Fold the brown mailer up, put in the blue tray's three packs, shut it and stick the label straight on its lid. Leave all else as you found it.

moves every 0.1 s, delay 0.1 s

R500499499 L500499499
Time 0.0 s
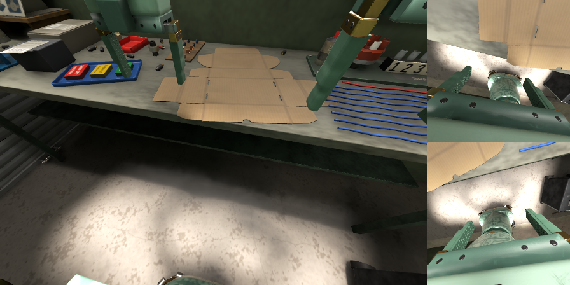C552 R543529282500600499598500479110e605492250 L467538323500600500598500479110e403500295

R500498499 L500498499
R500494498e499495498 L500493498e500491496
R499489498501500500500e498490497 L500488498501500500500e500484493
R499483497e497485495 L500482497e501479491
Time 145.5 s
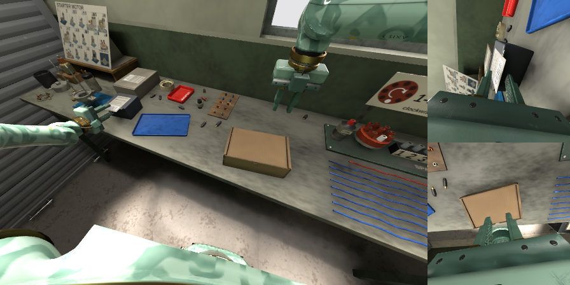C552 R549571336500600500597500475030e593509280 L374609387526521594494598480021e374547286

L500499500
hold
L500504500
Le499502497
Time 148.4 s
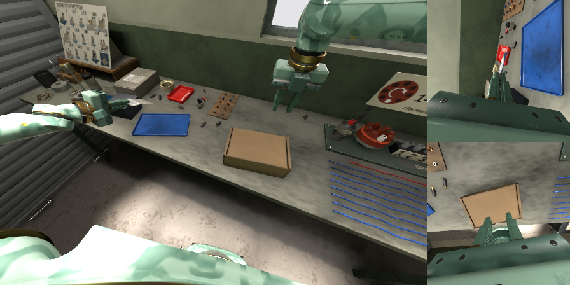C552 R549571336500600499597500475030e593509280 L418587368548535580482593470000e363541263

L530502496499503500500
L532501497499502500500e505498516
Re499500500 L542501498500502500500e509491527
L552500499500503500500e514490536
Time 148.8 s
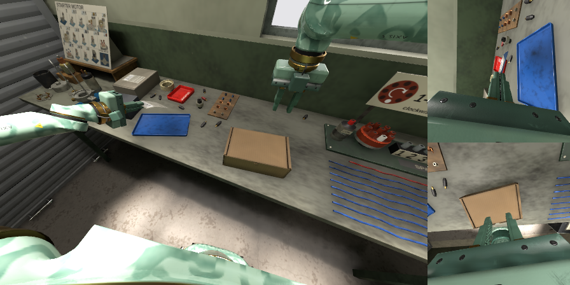C552 R549572337500600500597500475030e594509280 L432588367550537578479593469000e366540271

L555498499e516496535
L554502496499501500500
L554500493
L553499491
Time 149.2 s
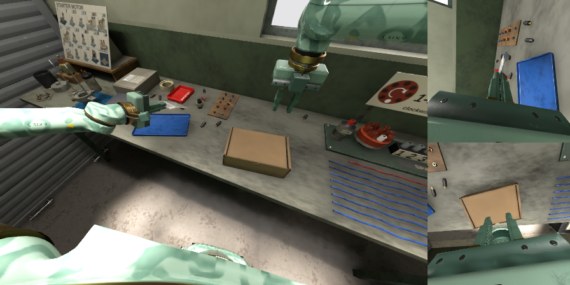C552 R549572336500600499597500475030e594509280 L455588366553537576479593469000e374538286

L553499490
L552499490501499499500e534502537
L551500489502497499500
L551499487502496499500
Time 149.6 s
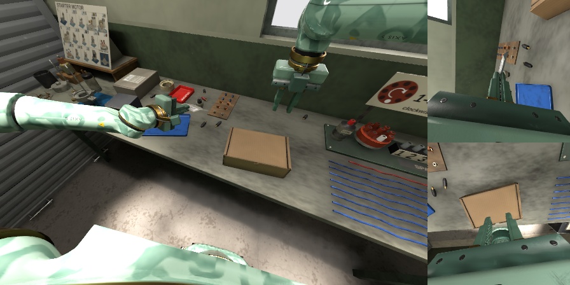C552 R549571336500600499597500475030e594509280 L478587362552536577480593470000e388540302

L550499485502496498500
L549498483503496498500e548518527
L548498480504495498500e552519524
L548498478504494498500e556524520
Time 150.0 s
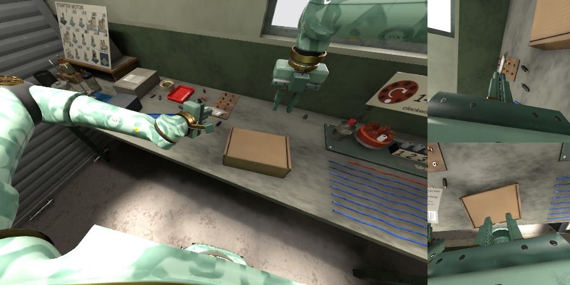C552 R549571336500600500597500475030e594509280 L500587355548532582484595472000e408547314

L547499476504493498500e559530514
L546499473505493498500e561534507
L546497471505492498500e562537499
L545498469505492498500e563539490
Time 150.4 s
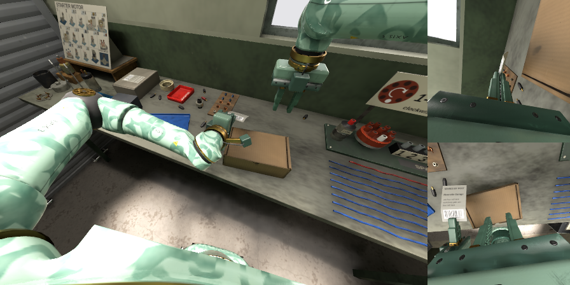C552 R549571336500600499597500475030e593509280 L520587345540525588489597477000e434560317

L542500467506492498500e561540482
L535507466506491498500e554541475
L518524464506491498500e538544469
L503532467505493499500
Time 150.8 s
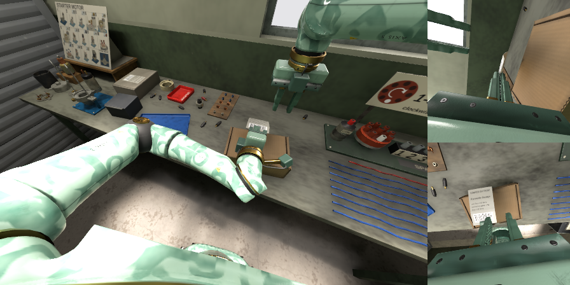C552 R549572336500600499597500475030e593509280 L537591329528517595495599484000e456579307

L498521480503496499500
hold
hold
hold
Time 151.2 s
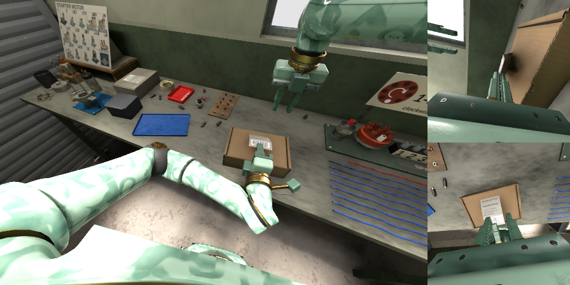C552 R549571336500600500597500475030e593509280 L537597324524514596497599487000e458585302

R495518503500500500503 L500503504
R491536507500500500504 L501506506
R489545509 L500510503499500501500
R489544509 L499512497498500501500
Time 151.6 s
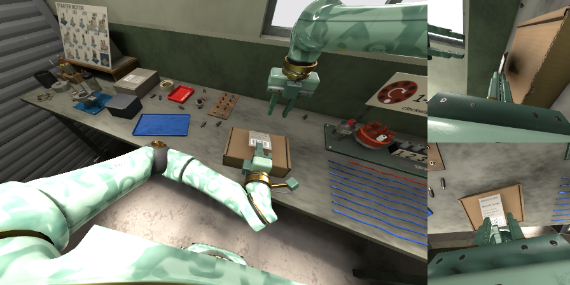C552 R546584339500600499597500475034e591516284 L537599325524514596496599486000e458584303

R489544508501500500500 L498513494497500501500
R489542508 L499513494496500501500
R494537505501500499503 L499511496494500501500
R498529502 L500508498493500501500
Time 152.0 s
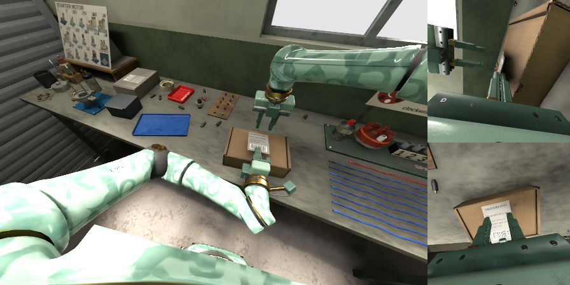C552 R542600342500600499597500475037e586527289 L537605323524519595495598482000e458587301

R500523500 L500504498
R500518499 L500501499
R500510499 L500497500
L500494500500500500514e501496504
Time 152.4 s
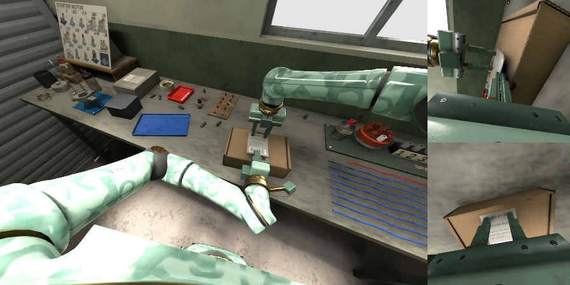C552 R542609342500600500597500475037e586532289 L537606323524524594494597477000e458587301

hold
hold
hold
R500501500
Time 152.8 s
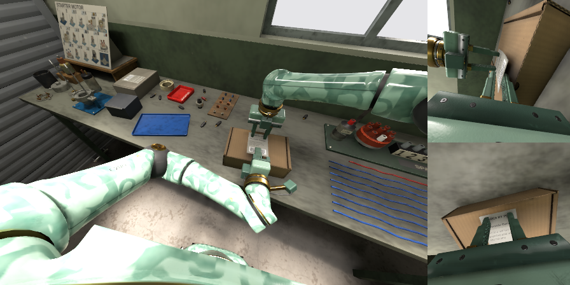C552 R542609342500600500597500475037e586532289 L537605323524524594494597476014e458586302

Le494514489
Le490527478
Le489531472
L499499500e491530468
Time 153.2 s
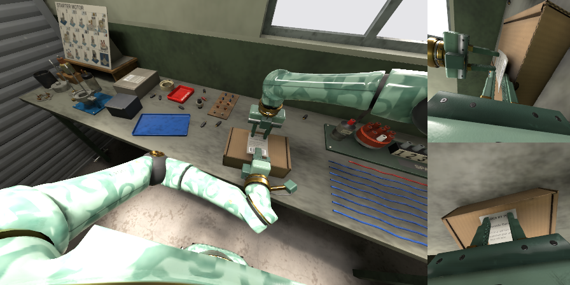C552 R542609342500600500597500475037e586532289 L537605323524525594494597476014e455595294

Le493528466
L500499500e495526463
Le498524461
Le500521459
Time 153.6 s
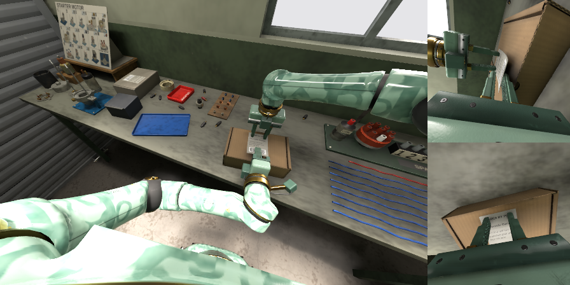C552 R542609342500600500597500475037e586532289 L537605323524525594494597476014e453606278

L498499496e500515467
L497498491e498508481
R500497500 L496497487
R500492500 L496498485
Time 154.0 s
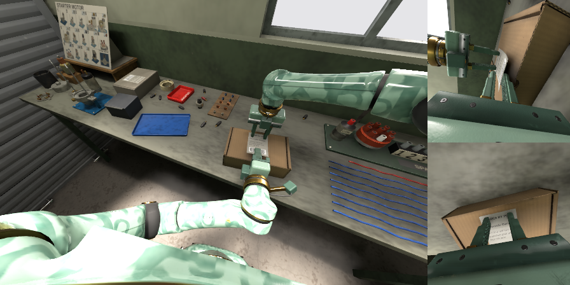C552 R542609342500600500597500475037e586532289 L536604321524525594494597476014e453611268

R498491492e502488498 L492496491499507501500
R495496481 L488495498496516502500e466501511
R495504483 L485494503494521503500e457497518
R497509492 L485493504494522503503
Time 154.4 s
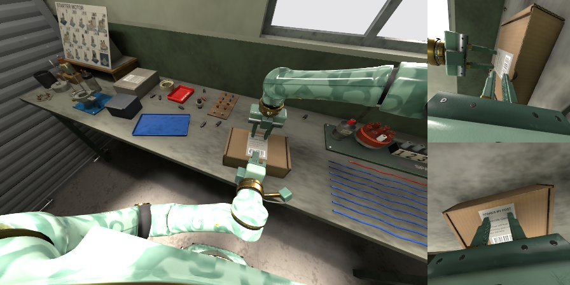C552 R541607337500600500597500475037e588528288 L532603318537529588488596473014e441611271

R500508499 L482491507494522504500
L477490509494520504508
R500497500 L471488513494518505500
R500492499 L467486517494516506507
